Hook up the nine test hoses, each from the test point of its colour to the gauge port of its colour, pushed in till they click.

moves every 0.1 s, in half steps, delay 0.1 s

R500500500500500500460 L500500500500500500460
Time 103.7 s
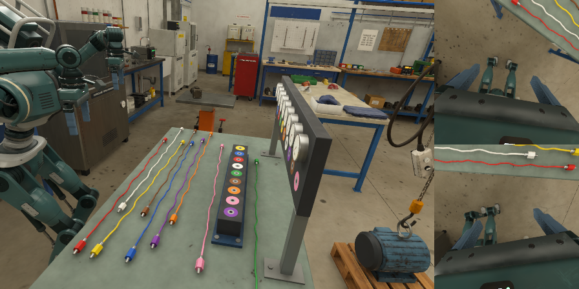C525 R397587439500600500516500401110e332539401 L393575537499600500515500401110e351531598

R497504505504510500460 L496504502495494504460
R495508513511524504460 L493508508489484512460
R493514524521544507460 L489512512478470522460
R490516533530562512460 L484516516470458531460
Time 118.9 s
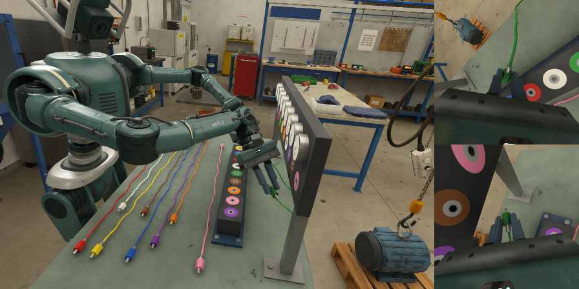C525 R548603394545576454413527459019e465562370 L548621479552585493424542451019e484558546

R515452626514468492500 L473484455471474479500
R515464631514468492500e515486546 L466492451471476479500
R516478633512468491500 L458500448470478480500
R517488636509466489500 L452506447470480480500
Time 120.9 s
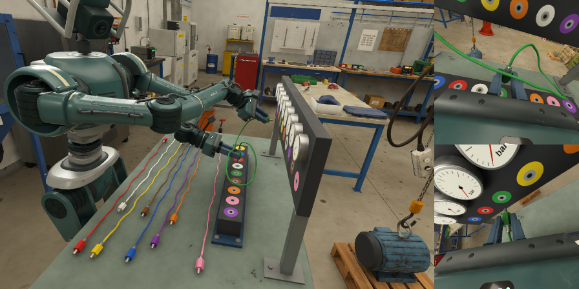C525 R556584484580555526488556418018e472560407 L530610451595529485485500401019e483583533

R517492498500494500500 L502534501
R526492499 L502552501
R530498496 L502558501e492524493
R525500496 L500542500
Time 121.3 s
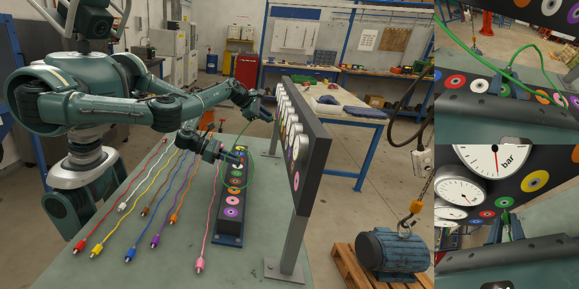C525 R560583484579555528490556418018e472559408 L530618451595528486485500401019e482586533

R515500497 L498524499
R514498496 L500514500
R516500496 L500518500
R523500497499502497500 L502530501501500503500
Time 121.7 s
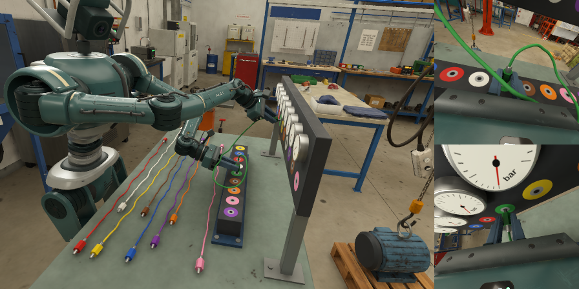C525 R564583483579555528490556418018e472559411 L530623451595528485485500401019e481589532

R531502495 L504544500502500508500
R536502493499504495500 L504550500502500513500
R539502492500504493500 L506560501503500515500e497508494
L504558500
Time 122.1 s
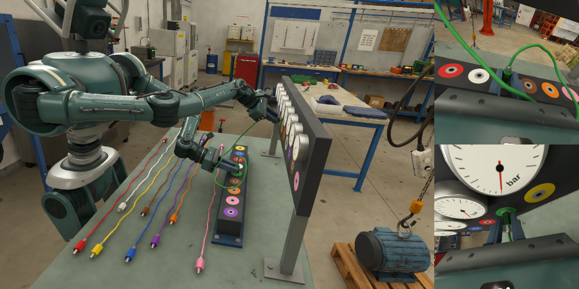C525 R566583483579555527489555417018e471559415 L530625451595528486485500401019e480591532

L504552500
hold
R529502494
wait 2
R519502495501500498500 L504534500501502510500
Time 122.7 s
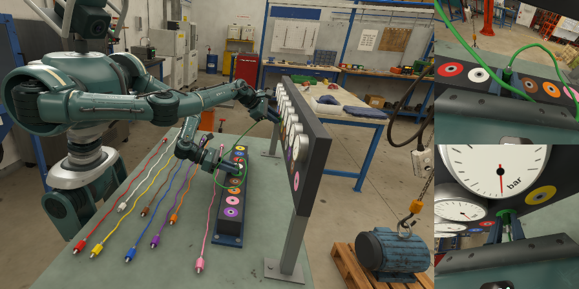C525 R567583483579555527490556418018e471559417 L530626451595527487486500401019e481591531

R507502495502500501500 L503516499500502507500
R501500498502500501500 L502506501500502504500
R497500498 L502498501499502502500
R497500498500500500500
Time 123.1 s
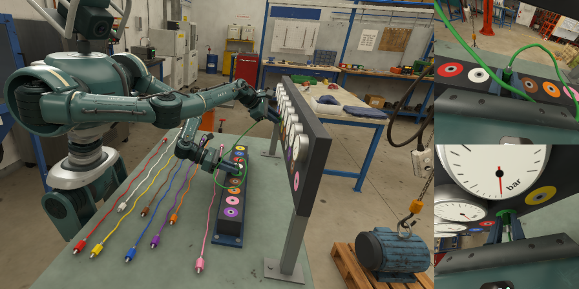C525 R567583483579555528490556418018e471559414 L530626451595528486485500401019e481591532

hold
L503496499
hold
R497500498499500502513 L502496501500500500513
hold
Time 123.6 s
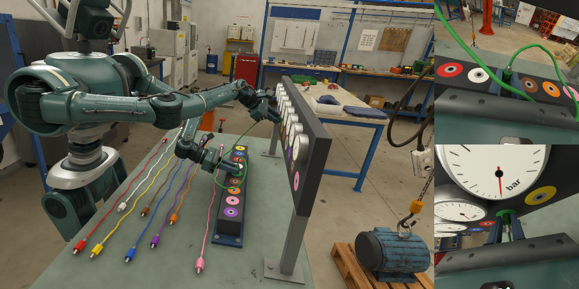C525 R567583483579555528490556418018e471559414 L530626451595528485485500401019e480591532

R496500500500500500500 L500500500
hold
R497502498 L496500500
R477490487499502502500e504490468 L472494505503500502500e501496503
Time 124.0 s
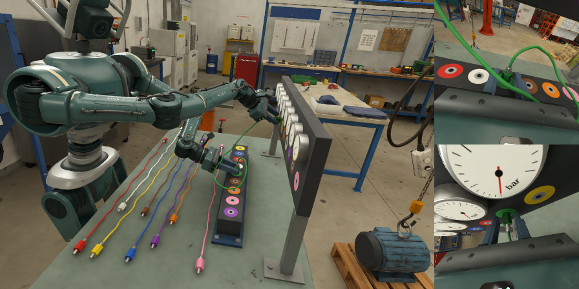C525 R566583483579555528490556418031e471559413 L530625451595528485485500401032e480591532

R453480473501506503500e507486439 L442486508508502502500e501494505
R426482448500516504500e505490415 L413480510519504506500e502494504
R409494425500524507500e499496405 L395480514530506512500e504494498
R408508411499530509500e494500409 L396482517537510519500e506490494
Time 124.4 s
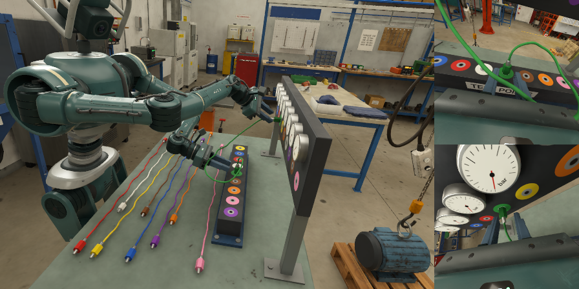C525 R557580477579556524485556418031e472557402 L519622453594531486483506402032e481590533

R415522403500532512500e490508421 L406484520542512524500e509486492
R424534403500534512500e488514429 L426486525541514528500e512480495
R432540401501534510500e484518435 L443490527538516531500e510476503
R443542403499532509500e482518439 L459494532536516534500
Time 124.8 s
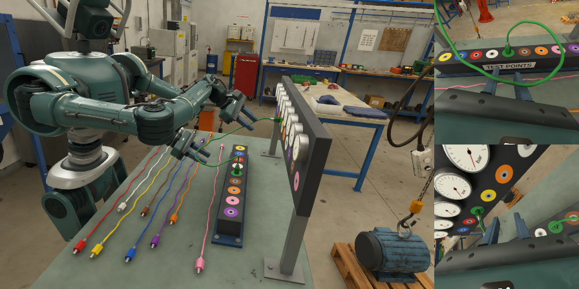C525 R537584455578562504461554426031e469560381 L498618458585552489469532410032e483585533

R450542402499532509500e480518442 L469496538536516534500
R454542402499532511500e479520449 L483500546535518536500
R459536403498532512500e478516450 L493502553533520535500
R466532402498532512500e477510452 L501506563531520534500
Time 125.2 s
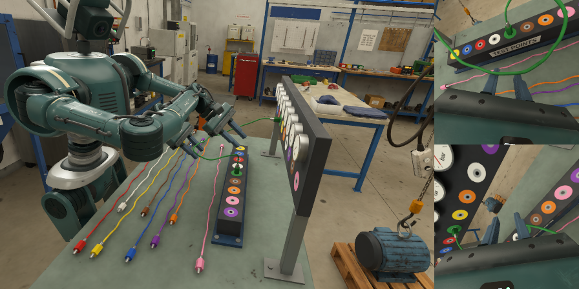C525 R527592437574566488444552435031e466562372 L493618465570571495451542423032e483580537

R469530401498532515500e476508454 L506512570531520534500
R471528402497532517500e475508458 L514514580531522534500
R472532403497534517500e474512460 L518516589531522534500
R472542403497534517500e474514465 L522518598532522532500
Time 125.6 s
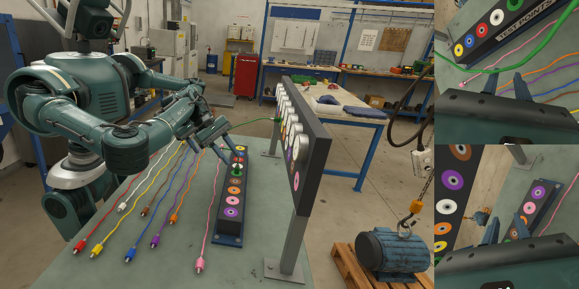C525 R519599414561573470424543451031e459565360 L495620483547588505428543446032e477569556

R473550406497534517500e473518466 L525522602532524532500
R470562407497534517500e472522468 L528524608532526532500
R468570408496534516500e471522470 L529526611532526532500
R465572408496534516500 L535526612533528531500
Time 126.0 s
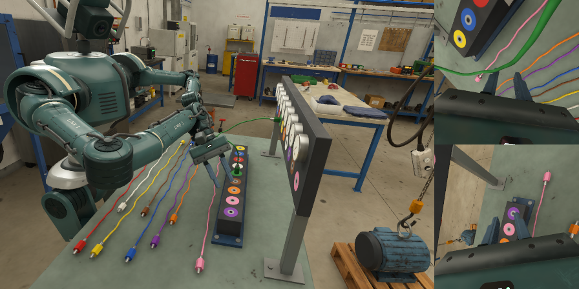C525 R514608396545578457411534469031e455568354 L499624502530594518413535466032e471565566

R463572407498534515500 L540526611531528530500
R461572406498534515500 L546528605531528530500
R461568406497534514500 L550528598531526530500
R467558421498528512500 L548526578529524526500
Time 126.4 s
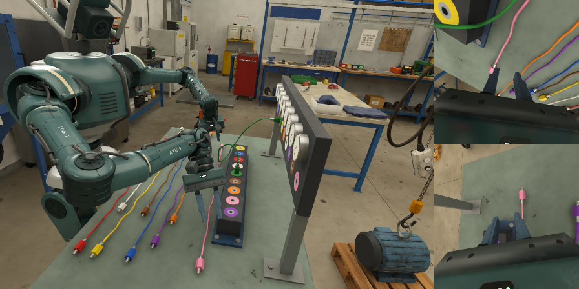C525 R505625374520581445402521495031e445575346 L509631528512592537401516494032e466564571

R474550437499524511500e480510486 L541526558523520520500
R484540459498518508500e493506496 L530526536517514514500
R495530476499512506500 L521524519513510510500
R500516493 L512514507
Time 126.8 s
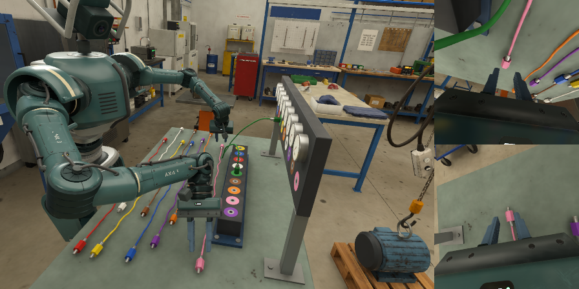C525 R500634363506581442402515510031e443577344 L516636538505587549400502507032e469565568

R501504498 L503504502502502501500
hold
R500500500
hold
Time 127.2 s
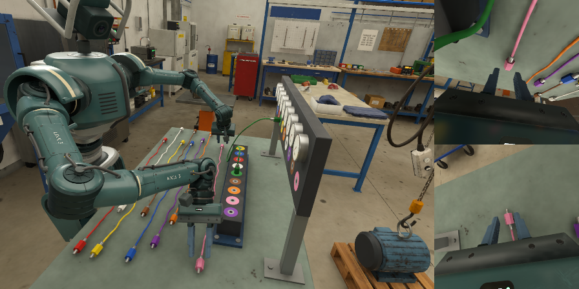C525 R500636362504581442402513512031e443578345 L518637540505586551400500509032e470566566

R500502500 L500502500
R501514498498496499500 L497516498
R501528498499494497500 L493530496500502500500
R501532498499494497500 L495534497
R501526498 L498528499
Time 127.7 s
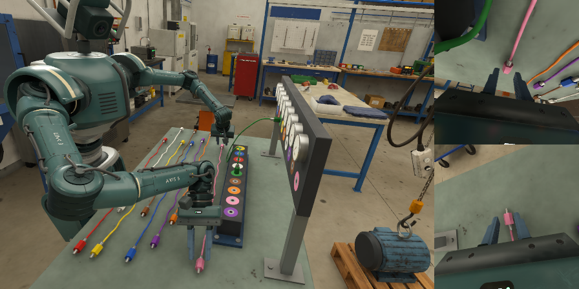C525 R500640361506581442401514509031e442580345 L517642539505586551401500510032e470568566

R500518500 L500520500
R500510500 L500512500
R502504501
hold
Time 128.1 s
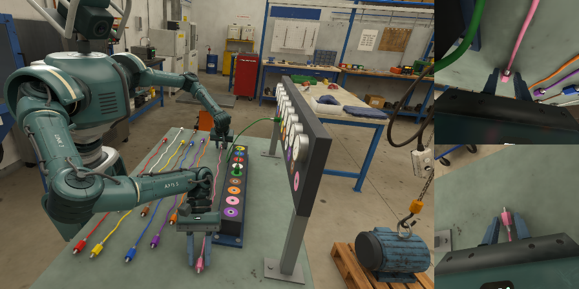C525 R500643361507581442401515508031e442581345 L517645539505586551401500510032e471569565

hold
R500504500502500501468 L500502500500500500468
hold
hold
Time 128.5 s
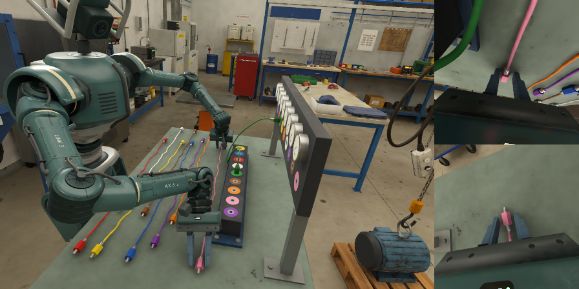C525 R500643361506581442401514508022e442581345 L516645539505586551401500510021e471569565

hold
hold
hold
R504488500500498500500 L494490499498498499500
R509466501500494500500 L478466494496496495500
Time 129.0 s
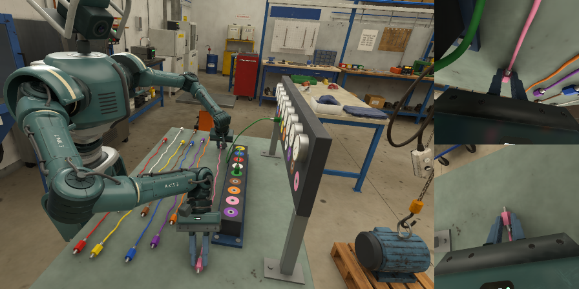C525 R500643361507581442401514508019e442581345 L516645539505586551401500510019e471569565

R516444500500488500500 L454440483492492491500
R525434501501480503500e505464491 L427426467485486487500e465468540
R532434500501474505500e507460492 L420422447480482482500
R536440502501472505500 L426420428479482481500
